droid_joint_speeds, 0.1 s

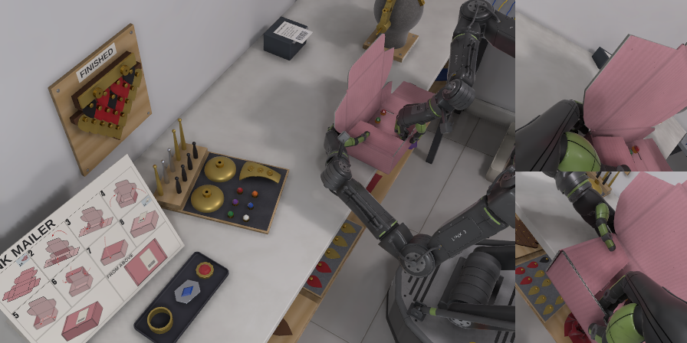R joints 89 23 -101 129 47 -87 92, 370 -12 50, -2 -7 -100, 96 28 -4, 2, tips 15 29 124, 21 49 125, 6 45 122, -12 48 122, -27 50 109. L joints 26 23 -16 88 89 -63 28, 508 60 64, -29 -92 -25, -96 26 15, 69, tips 30 -5 124, 21 -89 125, 4 -89 125, -13 -90 122, -27 -90 109. Torso joints 325. Base. Camera 147 1163 1262, 34 -54 -77, -85 -53 0

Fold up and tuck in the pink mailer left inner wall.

[0.00, 0.01, 0.00, 0.00, 0.01, 0.02, -0.04, 0.71, -0.002, -0.105, 0.001, -0.007, 0.143, 0.000, 0.000, 0.119, 0.011, -0.005, 0.126, 0.004, 0.000, 0.126, 0.000, 0.00, 0.00, 0.00, 0.00, 0.00, 0.00, 0.00, 0.23, -0.021, 0.001, -0.005, 0.000, 0.000, 0.000, 0.000, 0.000, 0.000, 0.000, 0.000, 0.000, 0.000, 0.000, 0.000, 0.000, 0.000, 0.000, 0.00]
